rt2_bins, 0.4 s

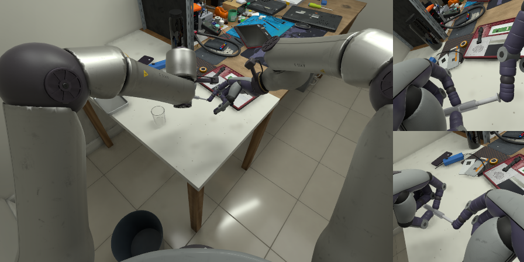R 538 -61 959, -29 70 -65, 95 12 -30, 32, tips 17 13 137, 26 88 138, 5 36 99, -11 31 88. L 595 26 931, 0 1 -100, -100 -2 0, 0, tips 17 -40 113, 24 -61 113, 6 -32 79, -11 -28 71. Camera 46 0 1438, 62 0 -78, 0 -100 0

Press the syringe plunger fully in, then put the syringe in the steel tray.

0 129 134 128 128 128 128 175 128 128 128 128 128 128 128 128 128 128 128 128 128 128 128 128 128 128 254 128 128 128 128 128 128 128 128 128 128 128 128
